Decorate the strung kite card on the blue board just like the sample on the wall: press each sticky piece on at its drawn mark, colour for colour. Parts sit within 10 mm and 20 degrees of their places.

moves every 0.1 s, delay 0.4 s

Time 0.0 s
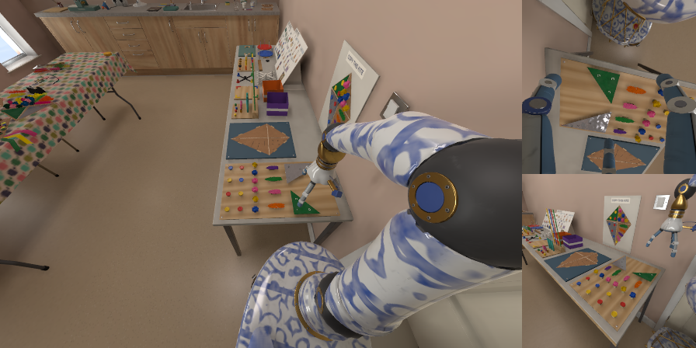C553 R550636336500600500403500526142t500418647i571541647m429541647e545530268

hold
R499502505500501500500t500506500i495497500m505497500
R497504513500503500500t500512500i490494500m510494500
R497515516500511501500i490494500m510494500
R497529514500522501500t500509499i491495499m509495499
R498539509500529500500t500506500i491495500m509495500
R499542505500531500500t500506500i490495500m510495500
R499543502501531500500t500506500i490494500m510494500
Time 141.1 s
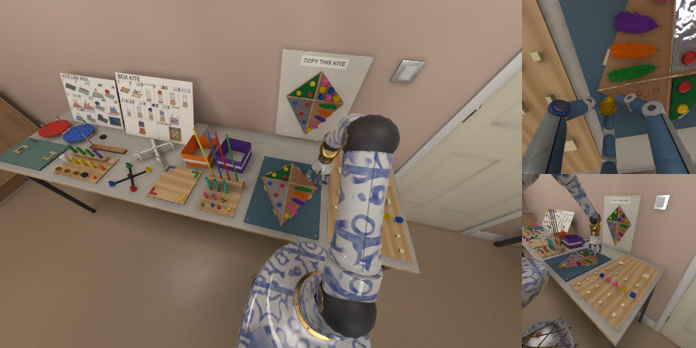C553 R567674376500600499444501583022t500479646i515509646m483510646e552557315

R501509499t500504499i494497498m506497498
hold
Rt500504498i493497497m507497497
Rt500505498i492496497m508496497
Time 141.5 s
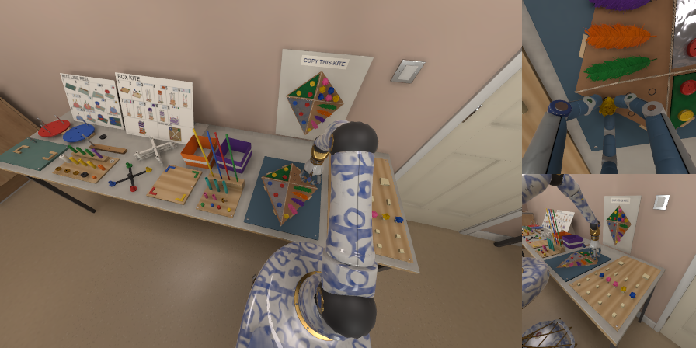C553 R564685380500600500444501583022t500480646i515509646m484510646e550566323

Rt500506497i491496496m509495496
R500500500
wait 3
Ri492497497m508496497
Rt500502499i497499499m503498499
Rt500499500i501500500m499500500
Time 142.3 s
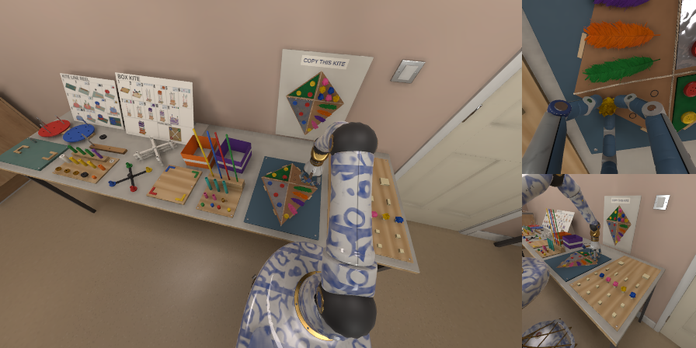C553 R564686381500600500444500583024t500479646i516509647m483511646e551567323

Ri501501500m499501500
Rt500498500i502501500m499501500
Rt500498500i502501500m498501500
Rt500497500i502501500m498501500
Rt500498500
R500499500t500499500i503502500m498501500
R500493500i503502500
R501486499t500499501i504502500m498501500
R508478493t500497501i504502500m496501500
R517473486500501500500
R529479477500503500500t500497500m497501500
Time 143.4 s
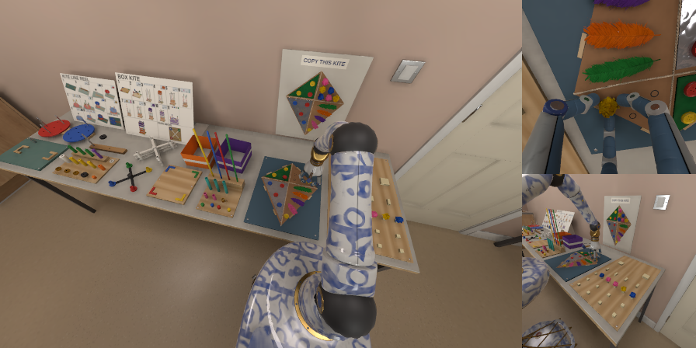C553 R564685380500600500444500583031t500476646i519511647m480512646e551567323

R539490468500504500500
R544497463499504500500
R545499463499504500500
R545500463500504500500
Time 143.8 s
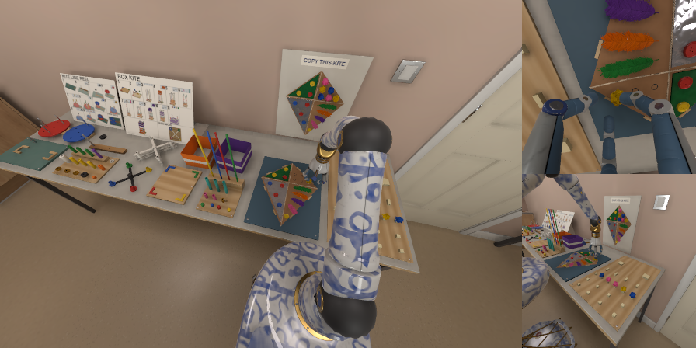C553 R569676376500600501445500584038t500473647i523513647m477513646e552560318

R545500464500504500500i501500500
R545499463499505500500
R544499464499505500500
R540501468500504499500
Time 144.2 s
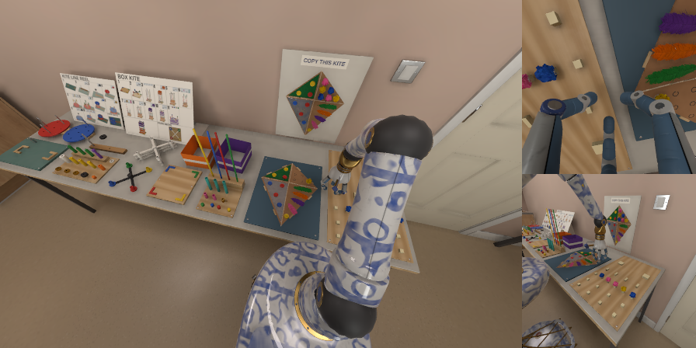C553 R588674361500600501451500587040t500472647i524514647m476514646e562554310

R534502472500503499500
R524503479499502500500
R515504487
R508504494
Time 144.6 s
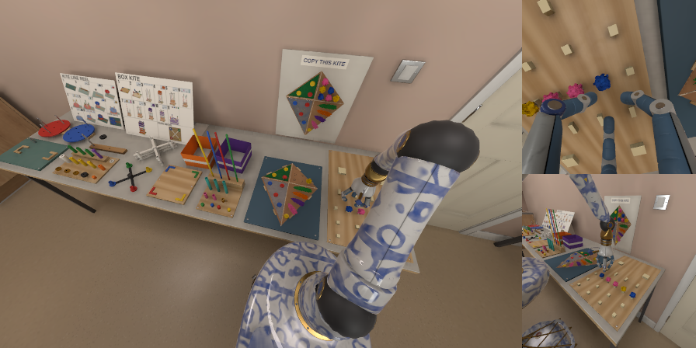C553 R607674345500600500457499590040t500472647i524514647m476514646e572551303

hold
hold
hold
R500508501
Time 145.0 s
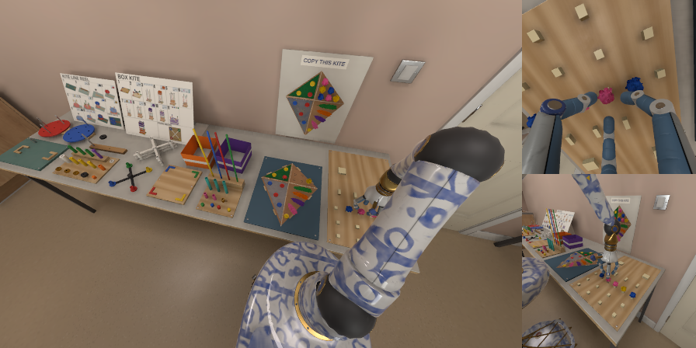C553 R616676337500600500459500591040t500472647i524514647m476514646e578551299

R501516501
R501517501500501500500
R500514500t500503500i497499500m502499500
R500509499t500505500i495498500m504498500
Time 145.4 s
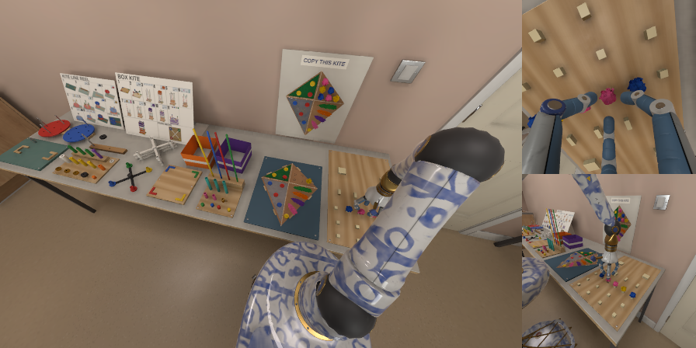C553 R616676337500600500459500591040t500472647i524514647m476514646e579552300

R500503500
Rt500505500i496498500m504498500e497500502
Rt500505500i496497500m504498500
Rt500505500i496497500m504498500
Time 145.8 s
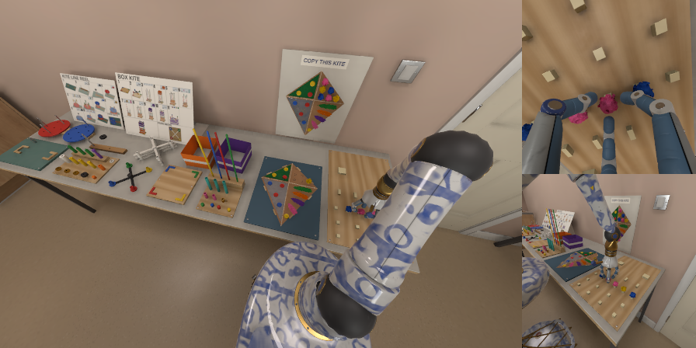C553 R617683337500600500460500592038t500473647i523513647m476514646e581556302

Rt500505500i496497500m504498500
Rt500501499i497499499m502499499
Rt500504498i493496497m506496497
Rt500507496i490494494m510494495
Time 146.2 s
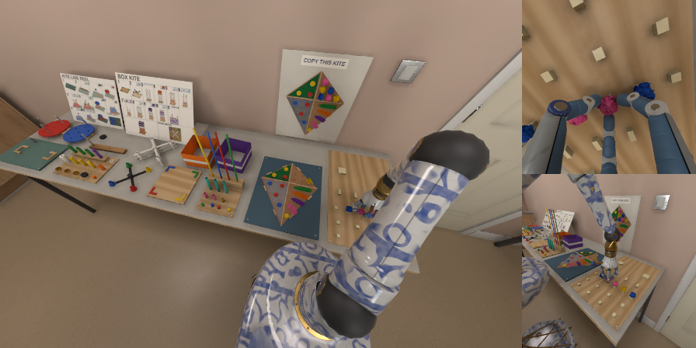C553 R617684337500600500460500592027t500479647i518511647m481511647e581556303

hold
Ri491495495m509495496
R500498500
R500492500
R500485500
R500484500
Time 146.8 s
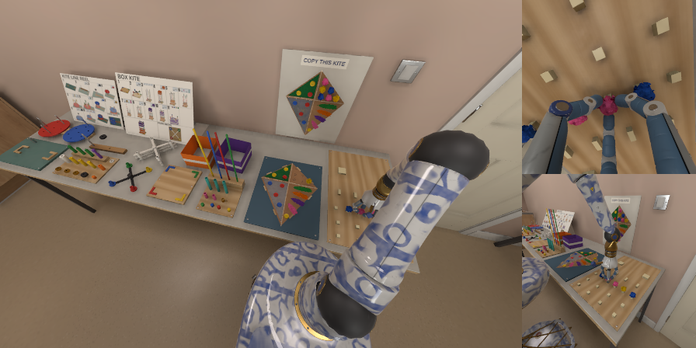C553 R617684337500600500460500592023t500481646i516509646m482510646e581556303

R500486500
R500492500
hold
hold
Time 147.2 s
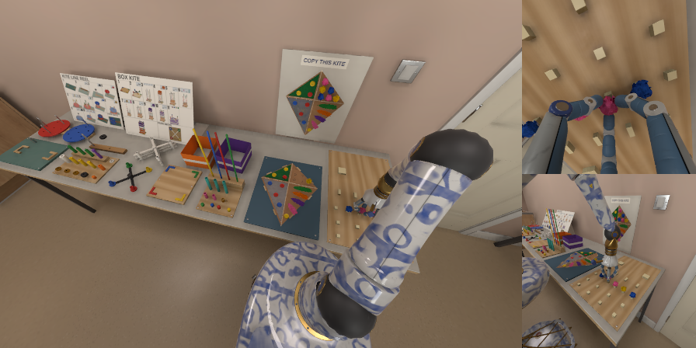C553 R617680337500600500460500592022t500481646i516509646m483510646e580554302

R494494504
R486490510
R474490519
R464494526
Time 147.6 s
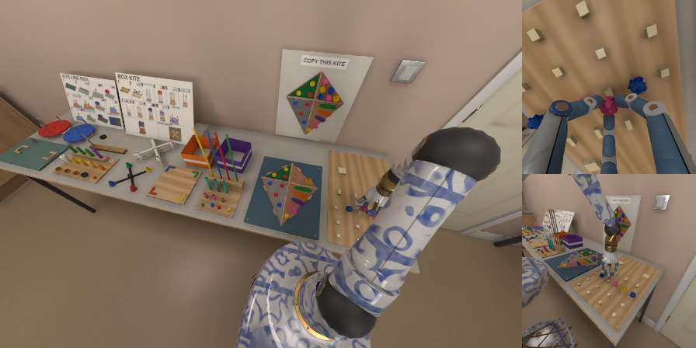C553 R617677337500600500460500592022t500481646i516509646m483510646e579552300

R457497532i493495497m508495496
R452499535
R450500536
R450500537
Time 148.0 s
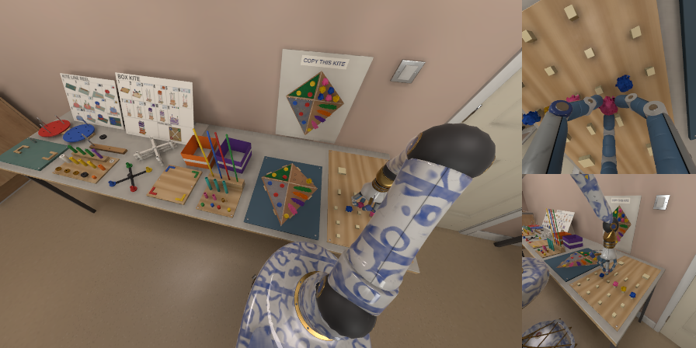C553 R610674341500600500460500592022t500481646i516509646m483510646e574550301

R450500536
R450500537e471510517
R450501536
R452503535
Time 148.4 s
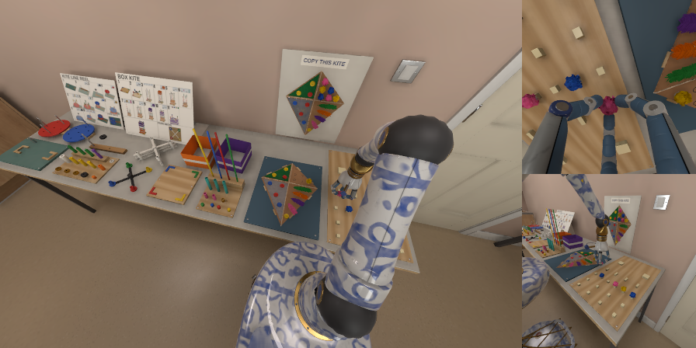C553 R590673356500600500460500592022t500481646i516509646m483510646e563551307

R459512530
R468522523
R483525513
R495524504
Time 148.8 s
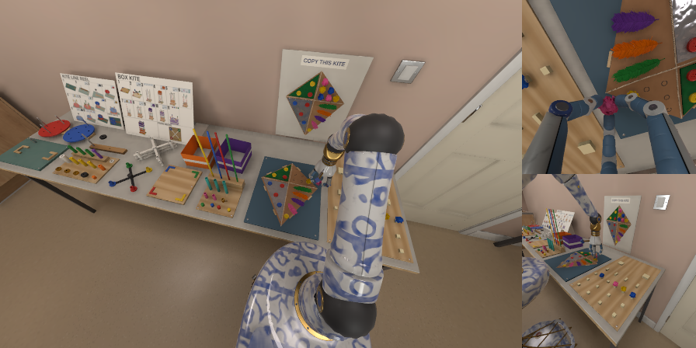C553 R569673372500600499460501592022t500481646i516509646m483510646e551556315

R500517500
R501510500
hold
Rm506494497
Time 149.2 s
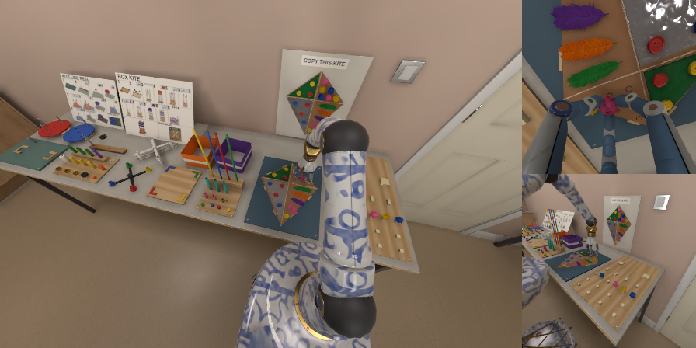C553 R555681382500600499460501592022t500481646i516509646m483510646e544565322

hold
hold
R500500500
hold
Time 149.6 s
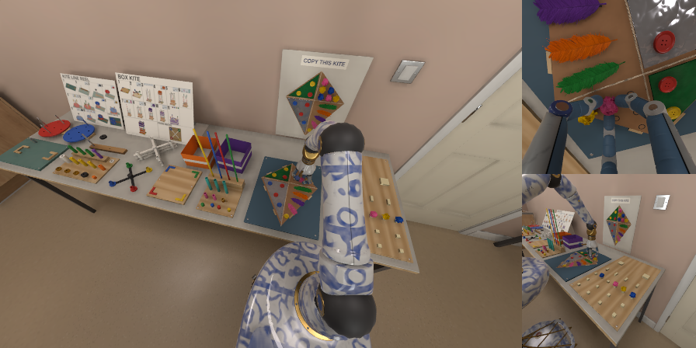C553 R555686383500600500460500591022t500481646i516509646m483510645e545568324

hold
hold
R500500500
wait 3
Rt500505499i495496498m505496498
Rt500501499i498499499m501499499
Rt500499500i501500500m499500500
Rt500499500i501501500m499501500
Rt500498500i502501500m498501500
Rt500498500i502501500m498501500
Rt500497500i502502500m498501500
Rt500498500i503502500
Rt500498500m499501500
hold
R500497500t500499500i501501500
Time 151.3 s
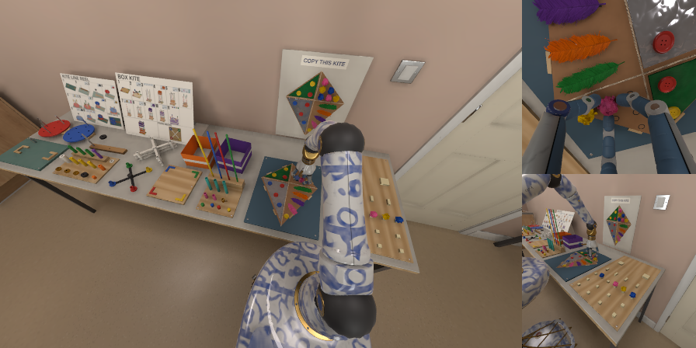C553 R555686383500600500460500592028t500478646i519510646m480511646e545568324

R501490499m499501500
R504482496t500497500i503502500m497502500
R514476487
R526474478
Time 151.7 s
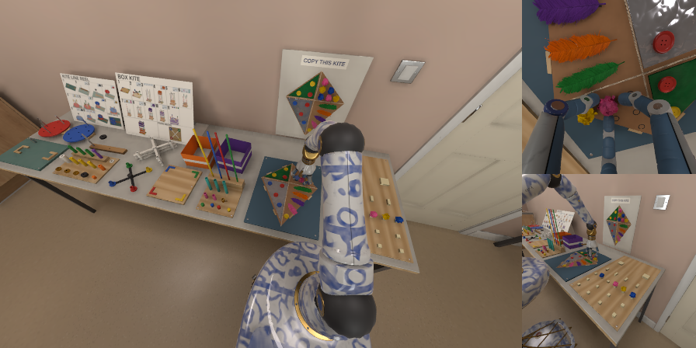C553 R555686383500600500460500592033t500476646i521512646m479512646e545568324

R538483468
R546494461t500499500
R549499458
R548499458
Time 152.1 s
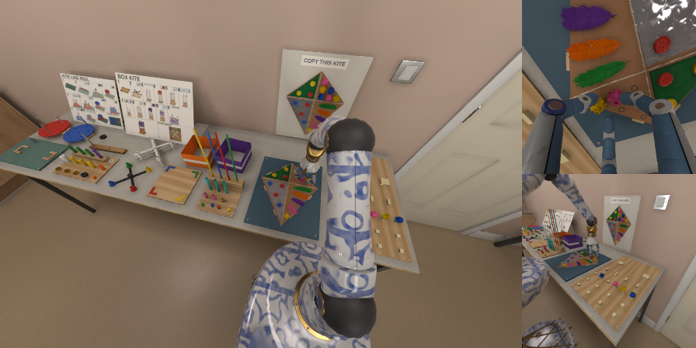C553 R559677379500600500460500592038t500473646i524514646m477513646e546562320

R547500458
R547500459
R544501463
R536502469
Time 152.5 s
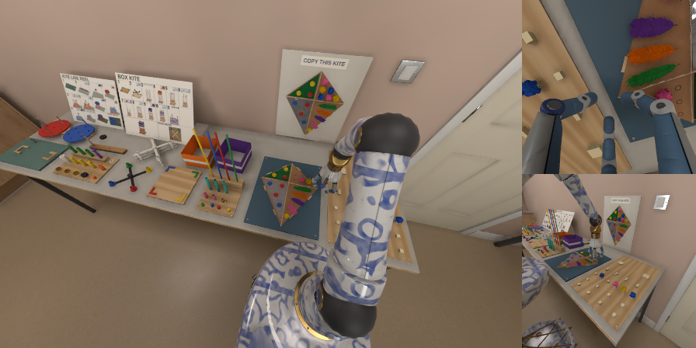C553 R578674362500600501460499592040t500472646i524514646m476514646e556553311

R525504478
R515504487
R507503494
hold
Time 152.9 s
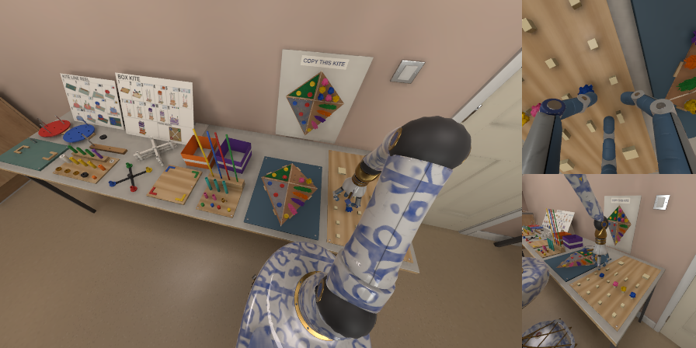C553 R598675345500600500460500592040t500472646i524514646m476514646e567549303

hold
R499501500
R500508500
R501515501
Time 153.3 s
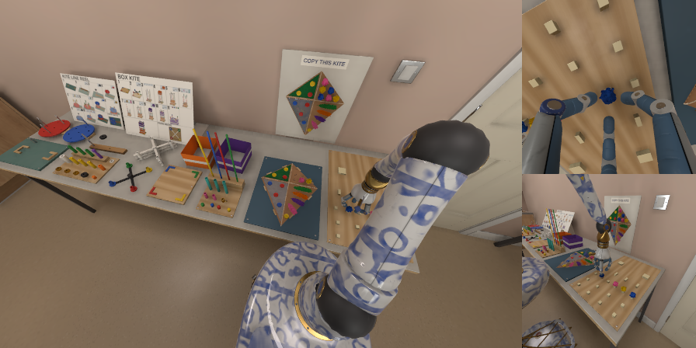C553 R603676340500600500460500592040t500472646i524514646m476514646e572549301

R501517501
R500514500t500502500i498499500m501499500
R500508500t500504500i496498500m503498500
hold
